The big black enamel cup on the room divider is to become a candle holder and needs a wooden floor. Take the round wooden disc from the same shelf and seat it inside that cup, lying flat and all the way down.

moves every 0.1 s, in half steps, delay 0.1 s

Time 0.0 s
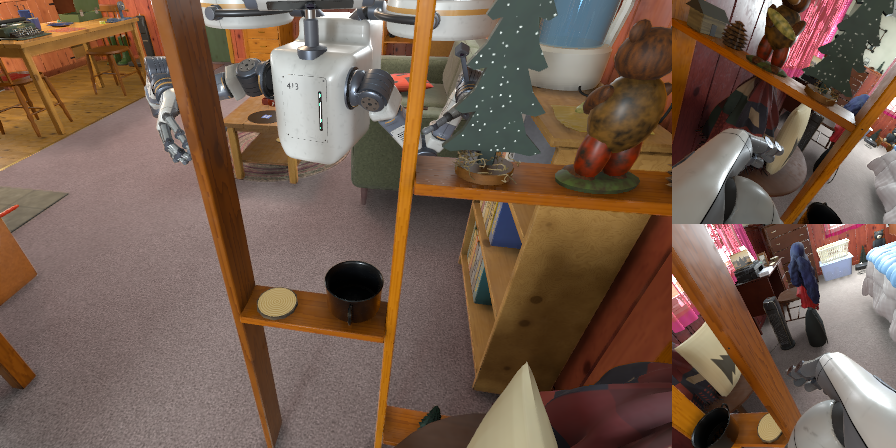C535 R432573438577558473466502406096t515488623i521606624m504606625r487607622l472604602e375581525 L561576442425543450447507585096t515512623i521394624m504394625r487393622l472396602e566618513

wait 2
Li501500500r500511501l500502501
Li502500500m501500500r500542494l502524507
Li502500500m502500500r502563467l506554496
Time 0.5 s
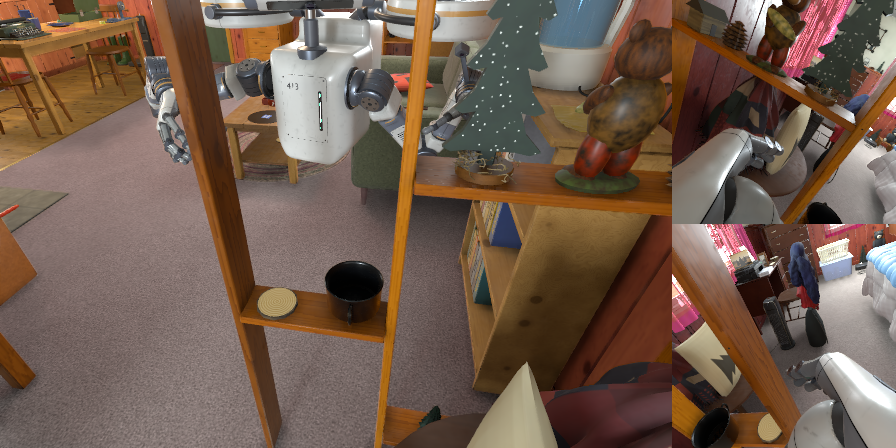C535 R432573438577558473466502406096t515488623i521606624m504606625r487607622l472604602e375581525 L561576442425543450447507585096t515512623i522395624m504394625r487412622l472404606e566618513

Lr503549448l507560468
Lr502521458l505536455
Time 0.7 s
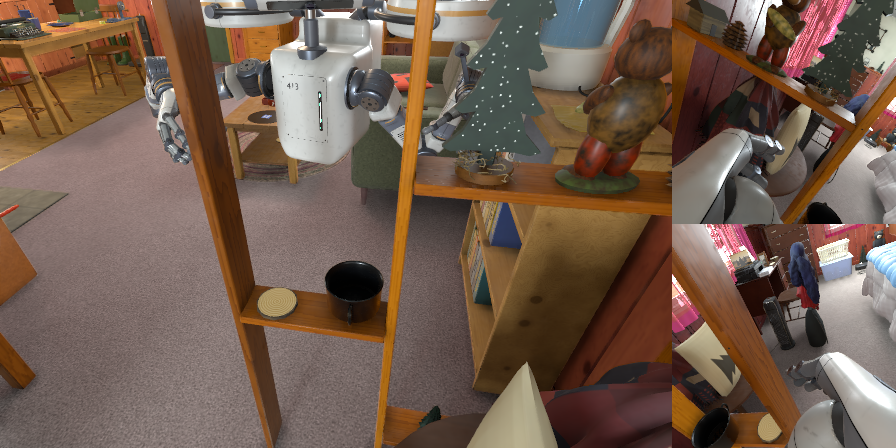C535 R432573438577558473466502406096t515488623i521606624m504606625r487607622l472604602e375581525 L561576442425543450447507585096t515512623i523395624m505394625r489451601l476440605e566618513

Ll501510466
Ll500499485
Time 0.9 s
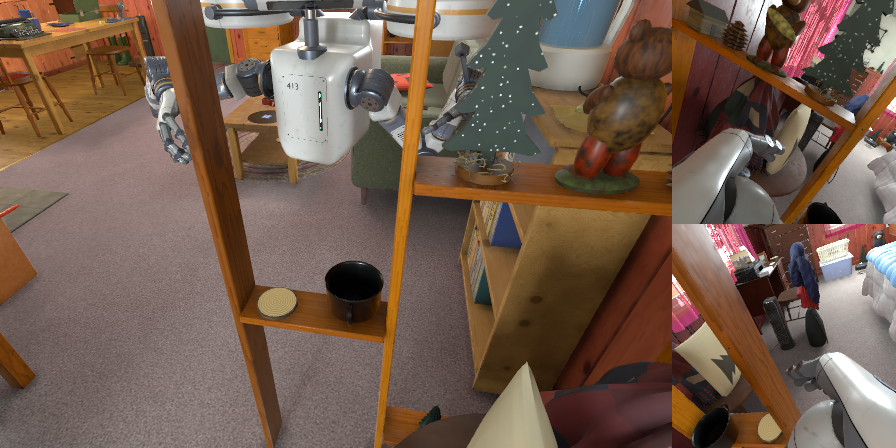C535 R432573438577558473466502406096t515488623i521606624m504606625r487607622l472604602e375581525 L561576442425543450447507585096t515512623i523394624m506394625r490461572l479462569e566618513

Lr500500498
R500496500 L500496500r500500498l500499497
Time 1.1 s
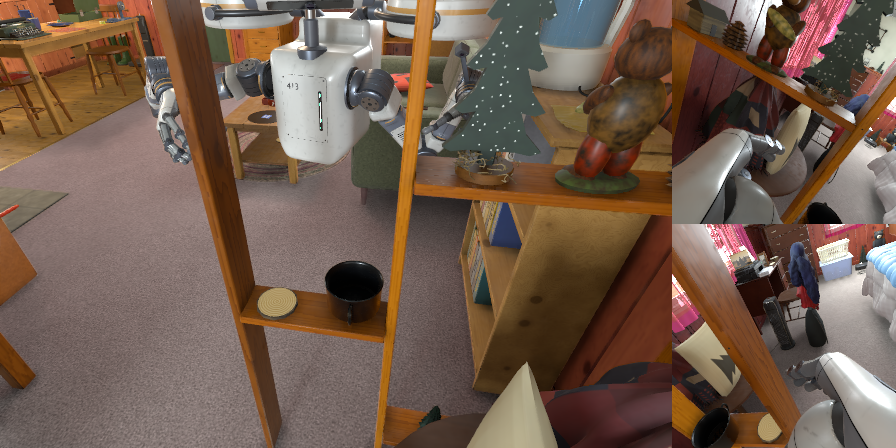C535 R432573438577558473466502406096t515488623i521606624m504606625r487607622l472604602e375581525 L561576442425543450447507585096t515512623i523394624m506394625r490461570l478462562e566618513

R500484500e500484500 L500484500r500500498e500484500
R500470500e500468500 L500470500r500500498e497470501
